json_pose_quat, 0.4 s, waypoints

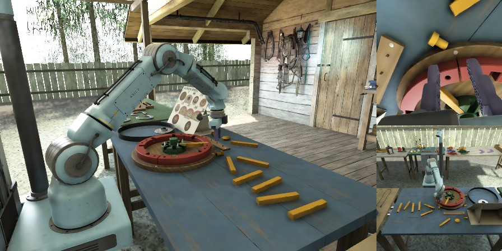R 647 161 100, 4 -4 -100, -72 -69 0, 33. Base. Camera 96 -670 413, 42 87 -25, 90 -44 -3
{"arm": {"position": [0.647, 0.161, 0.100], "rotation": [0.013, 0.920, -0.391, 0.027], "gripper": 0.033}, "base": [0.000, 0.000, 0.000]}

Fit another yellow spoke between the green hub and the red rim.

{"arm": {"position": [0.716, 0.079, 0.078], "rotation": [0.004, 0.850, -0.527, 0.001]}}
